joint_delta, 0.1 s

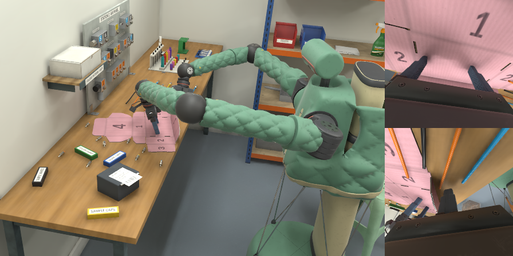R joints 98 64 -99 113 -67 62 -78, 713 -262 29, 4 52 -85, -86 -42 -30, 0. L joints 106 16 -112 83 125 -80 71, 795 -68 17, -29 -7 -95, 23 -97 0, 100. Torso joints 456. Base. Camera 459 1755 990, 8 -88 -46, -99 -12 6

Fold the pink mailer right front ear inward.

R497495504489501504477500 L494500498502501503500500 B500500500
